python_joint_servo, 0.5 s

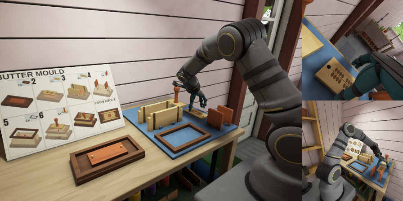R joints -14 31 -29 96 -28 53 96, 495 -175 48, -1 0 -100, -1 -100 0, 76, tips 13 -5 104, 18 84 106, 3 84 105. Torso joints 587. Base. Camera -24 450 382, 78 -52 -35, -56 -83 0
arm.servo_j([-0.236, 0.544, -0.504, 1.675, -0.486, 0.917, 1.674])
arm.gripper.move(0.076)
arm.move_thumb(0.013, -0.005, 0.104)
arm.move_index(0.018, 0.084, 0.106)
arm.move_middle(0.003, 0.084, 0.105)
torso.move(0.587)
base.move(0.000, 0.000, 0.000)

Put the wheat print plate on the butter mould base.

arm.servo_j([-0.244, 0.566, -0.505, 1.698, -0.490, 0.882, 1.703])
arm.move_index(0.018, 0.083, 0.106)
arm.move_middle(0.003, 0.085, 0.105)
